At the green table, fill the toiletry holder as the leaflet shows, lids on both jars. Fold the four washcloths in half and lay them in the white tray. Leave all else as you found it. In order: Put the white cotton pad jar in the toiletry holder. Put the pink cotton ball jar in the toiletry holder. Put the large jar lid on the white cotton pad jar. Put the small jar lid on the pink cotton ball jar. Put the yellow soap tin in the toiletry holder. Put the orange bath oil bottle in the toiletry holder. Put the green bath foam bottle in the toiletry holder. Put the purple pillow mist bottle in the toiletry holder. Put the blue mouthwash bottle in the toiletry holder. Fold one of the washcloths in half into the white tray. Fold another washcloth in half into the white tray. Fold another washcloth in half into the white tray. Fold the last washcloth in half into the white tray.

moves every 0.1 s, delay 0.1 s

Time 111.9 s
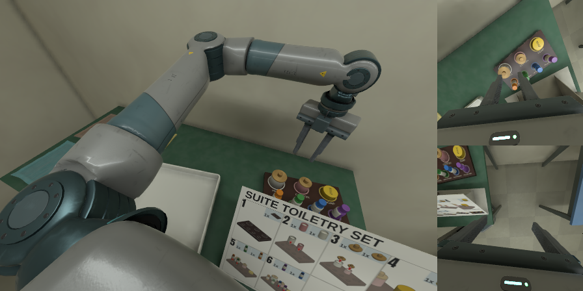C546 R643559218500600500582500443128e612486139 L572597333500600500569500428044e493531365 E534546

R498466499e500470502 L498466499e501470499
R498467499e501471502 L499468499e501471499
R499468500e501471503 L499469500e501472499
R499473500e502473502 L499473500e501475500
R499480500e504476502 L499480500e501479500
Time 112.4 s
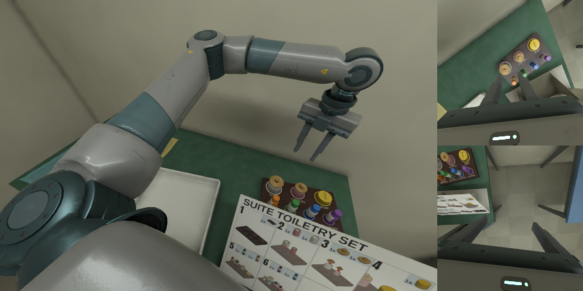C546 R643557218500600500582500443128e612486139 L572596333500600500569500428044e493530365 E534546

hold
hold
hold
hold
hold
B500501500
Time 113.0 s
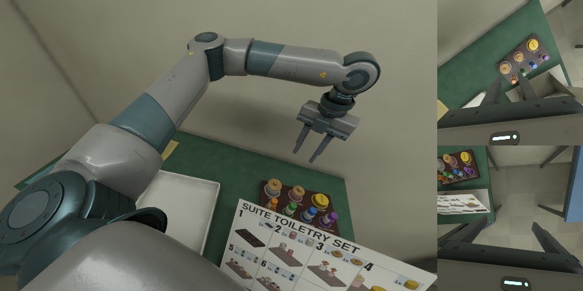C546 R643559218500600500582500443128e612486139 L572598333500600500569500428044e493531365 E534546

B499505501
B498512503
B496520504
B495527505
B494534507
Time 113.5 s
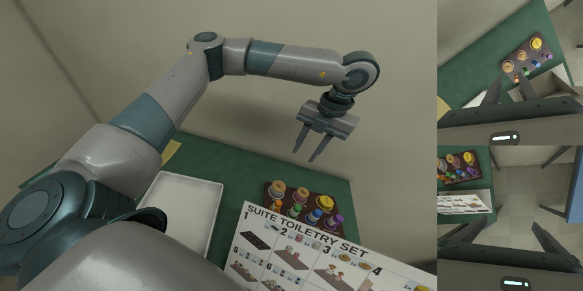C546 R643559219499600500582500443128e611486140 L572598333500600500569500428044e492531365 E534546

B493540509
B492546510
B491551510
B490557511
B488561513
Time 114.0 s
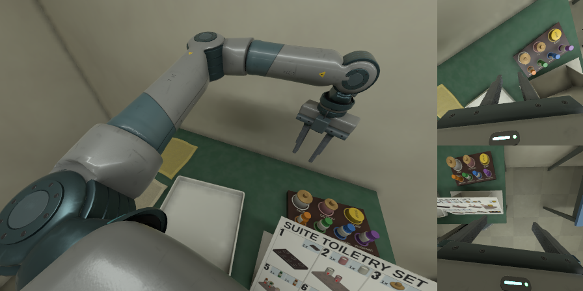C546 R643559219499600500582500443128e611486139 L572598333500600500569500428044e492531365 E534546

B487565514
B487568515
B487572515
B486574515
B486575515
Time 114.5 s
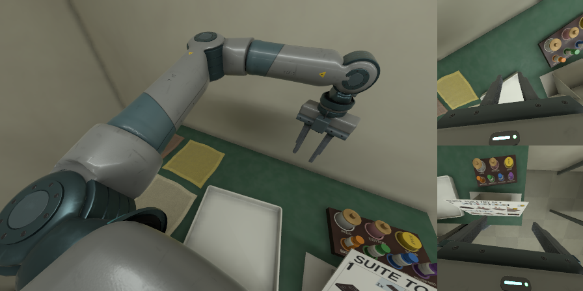C546 R643559218499600500582500443128e612486139 L572597333500600500569500428044e493531365 E534546

B486575516
B486576517
B486575516
B486574515
B486572515
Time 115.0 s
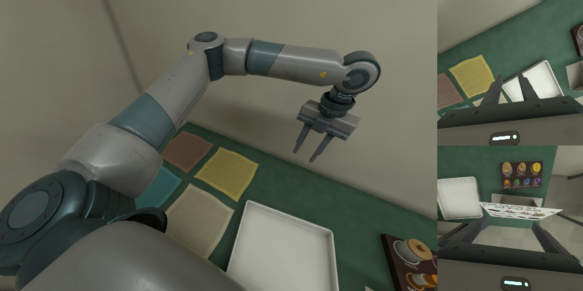C546 R643559218500600500582500443128e612486139 L573597333500600500569500428044e494531364 E534546

B487569515
B488566514
L499499499 B489562513
B489558512
B490552511
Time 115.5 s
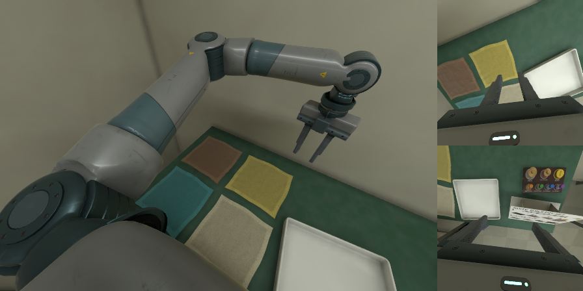C546 R643559218500600500582500443128e613486139 L573597333500600500569500428044e494531364 E534546

B491547510
B493541509
B494535507
B495528506
B496521504
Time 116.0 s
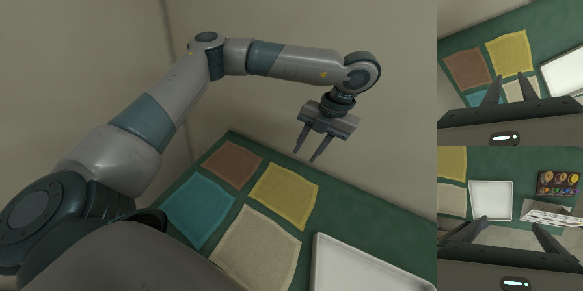C546 R643559218500600500582500443128e613486139 L573597333500600500569500428044e494531364 E534546

B497514503
B499507501
hold
hold
hold
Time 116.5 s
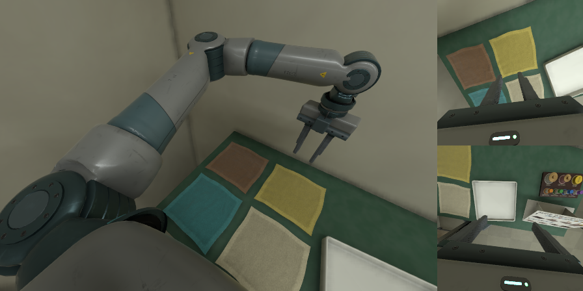C546 R643559218500600500582500443128e612486139 L573597333500600500569500428044e494531365 E534546

hold
hold
hold
hold
hold
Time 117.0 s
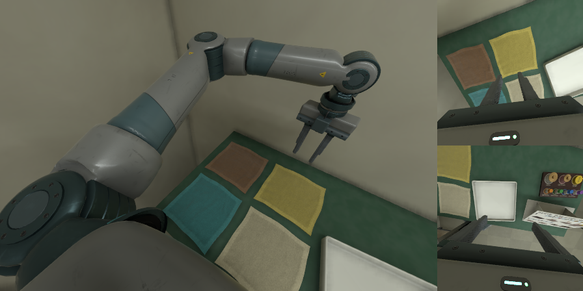C546 R643559218500600500582500443128e612486139 L572597333500600500569500428044e493531365 E534546

hold
E488505
E462516
E427530
E396543
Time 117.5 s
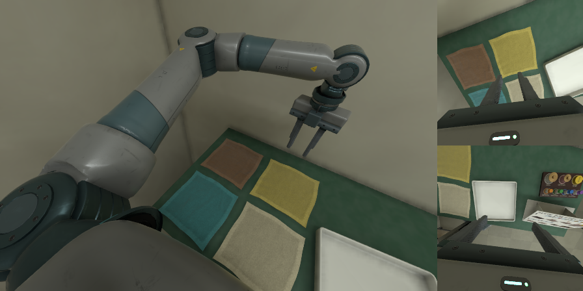C549 R644558236500600500589500453128e622485153 L560596341500600500577500436044e478530364 E528549

E378550
E379550
E399542
E434528
hold
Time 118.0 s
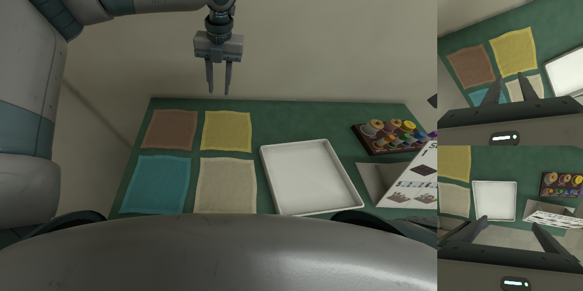C562 R619554314500600500600500508128e644481233 L492592359500600500599500487044e410526335 E496562

hold
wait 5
R499499498
R500500498
R501503497500499502500
R502506496500499503500
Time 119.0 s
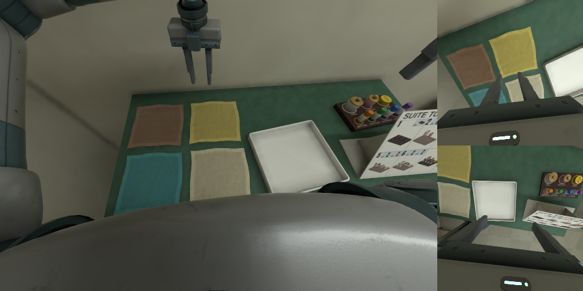C563 R615554320500600500599500512128e645481240 L486592359500600500600500492044e406526331 E493563

R502510495500498504500e514519499
R503512495501498505500e517525498
R502516494501497506500e519530499
R501519495500496507500e522535498
R499523495500495508500e522539502
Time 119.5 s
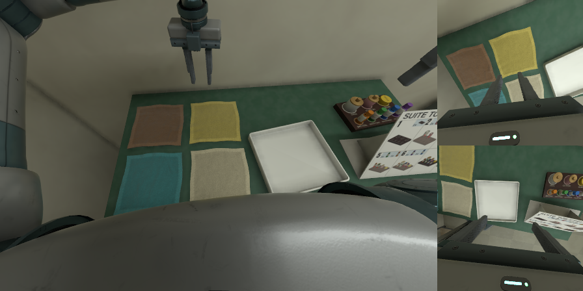C563 R616559319493600500599507515128e651491238 L486592359500600500600500492044e406526331 E493563

R497526497500494508500e524545505
R494528498500492509500e523548508
R489530500501491509500e523554512
R485531502501489510500e521556517
R479532505501487509500e519558524
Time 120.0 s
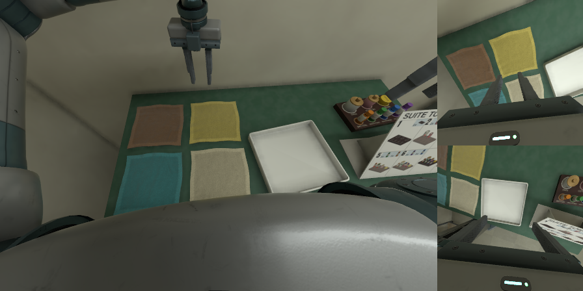C563 R615570318480598499595519525128e660511240 L486592359500600500600500492044e406526331 E493563

R474532507501485509500e516559530
R469531510501483509500e513561536
R464529512502481508500e509559541
R459526514502480507500e504555549
R454523515503478506500e499550555
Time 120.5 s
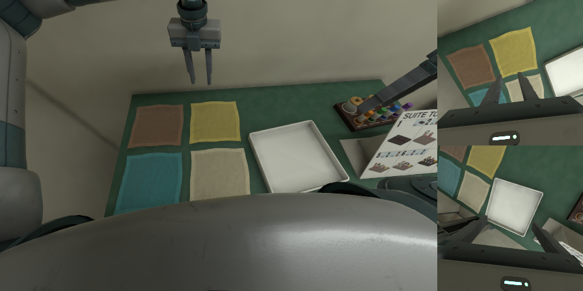C563 R603583322468595495583530546128e665534254 L486592359500600500600500492044e405526331 E493563

R451519516504477505500e494546559
R449515517505475503500e489540562 Le503501501
R449511516505475501500e484532566
R448507516506474500500e478523569
R446503516507473498500e474515571
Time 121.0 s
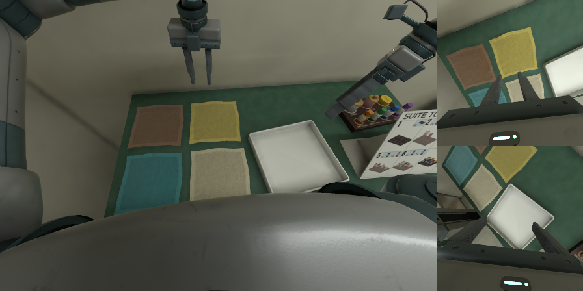C563 R584591329466593489562531572128e661550278 L486592359500600500600500492044e406526331 E493563

R449500514507474497500e472507566
R452498512507475496500e469501563
R456496510508476494500e469495558
R459494509508477493500e466490556
R463492508508478493500e465484551
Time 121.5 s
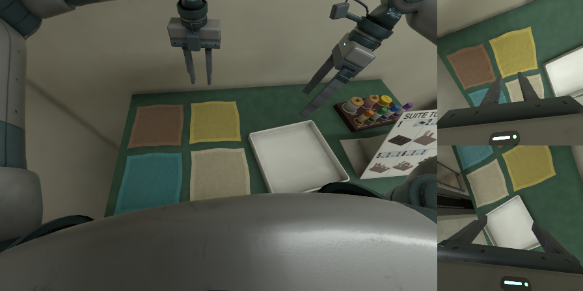C563 R565591335476596487533521592128e649550304 L486592359500600500600500492044e406526330 E493563

R466491508508480492500e466481545 Le502501501
R470491507508482492500e467480540
R474491505508483492500e468479535
R478491504507485492500e471480530
R481491503506487493500e473479525
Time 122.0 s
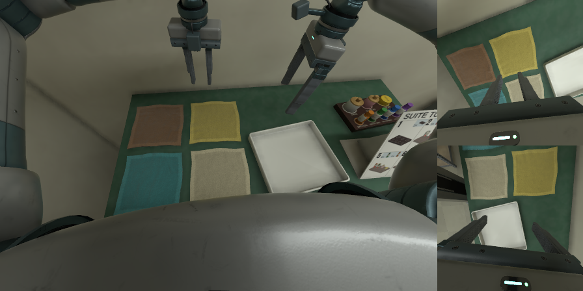C563 R552588338490599493508508599128e636542320 L486592359500600500600500492044e406525330 E493563

R484492503505489494500e477481520
R487493502504491495500e480484516
R490494502504493496500e485489512
R493495501503496497500e488493509
R496497500502497498500e494496505
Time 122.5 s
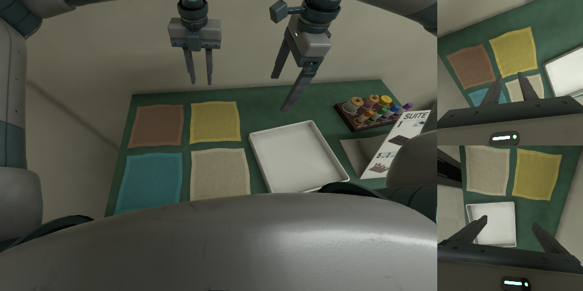C563 R547585340499600499494501600128e629535326 L486592359500600500600500492044e406526330 E493563

hold
hold
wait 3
R498498498
hold
R498498497
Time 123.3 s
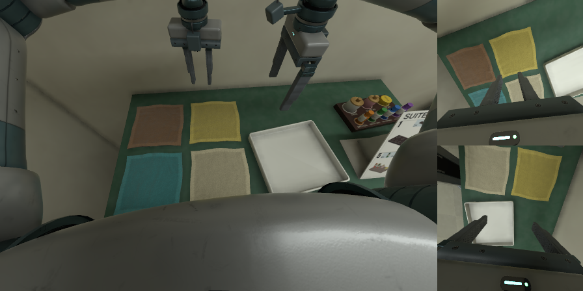C563 R546585340500600500493500600128e628534327 L486592359500600500600500492044e406525330 E493563

R498498498
hold
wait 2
R494502500 L494501499500497500500
R488505501500500500493 L489504498500494500500
R479510503 L480509498500490500500
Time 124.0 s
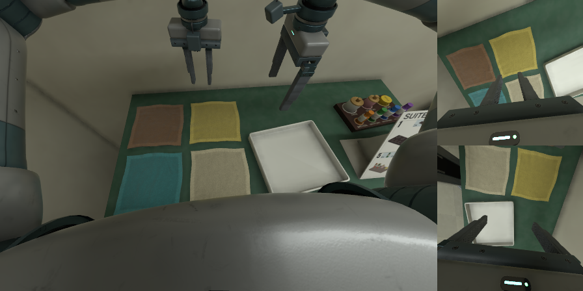C563 R545585340500600500493500600121e627534328 L485592359500600500600500494044e405526330 E493563

R471514505500500500494 L472513499500486500500
R463519507 L464517499500482500500
R456523509500500500493 L460519499500479500500
R452525510 L458520498500477500500
R451526511501500500494 L458520498500477500503
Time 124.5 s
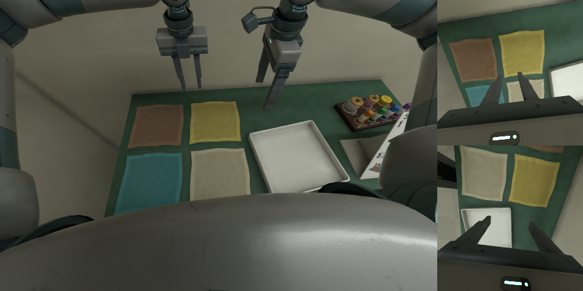C563 R533592343500600499493501600108e614538337 L474598359500600500599500516044e394530326 E493563

R450526511 L458521498500476500500
R450527510501500500493e454512522 L458521498500477500500
R450526510e453513520 L458520499500476500500e469509482
R451526510501500500494 L458520499500477500500e469511481
R451525510 L458520499500477500500e471508481
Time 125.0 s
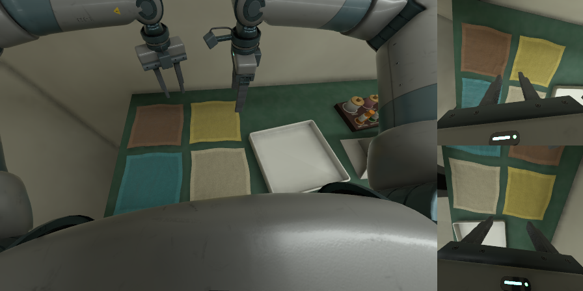C563 R513602348501600500493500600089e595542346 L457606359500600500588500547047e380533318 E493563

R452527510500500501493 L458521498500477500500
R451527511 L458521498500477500500
R451527511500500501493 L458520499500477500500
R451526511 L459520498500477500500
R452526511501500500494 L459521499501477501500
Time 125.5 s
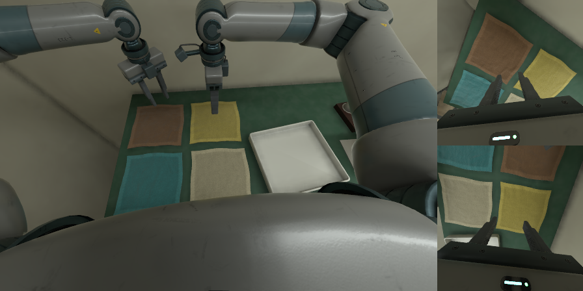C563 R493614353500600499493501600075e575550351 L440616359501600500568500573047e369539310 E493563

R452526511 L459521498500476501500
R452526511501500501493 L459520499500477501500
R452527511 L459520499500477500500
R452526511501500501494e451515497 L459520499500477500500
R452527510e450515495 L459520499501476500500
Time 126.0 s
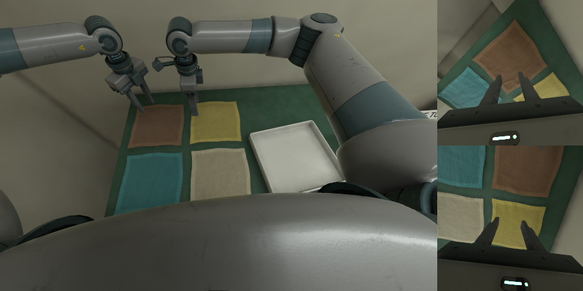C563 R473626358501600499493501600056e556557352 L423625358500600500541500591047e360544301 E493563

R454526510501500500496e450513493 L459521498500476500503
R460527509 L459521498500477500500
R467527507 L461521499500478501500
R476525505 L465524499500480501500
R483523503 L471526499501483501500e494510491
